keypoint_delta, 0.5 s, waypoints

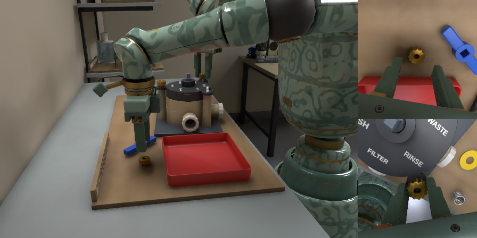R 75 216 929, 0 100 0, -78 0 63, 27. L -88 298 606, 0 100 2, 8 -2 100, 44. Base. Camera 372, -1 37 93, 100 2 0

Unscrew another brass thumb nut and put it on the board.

R500496500483501535518501464 L500500500
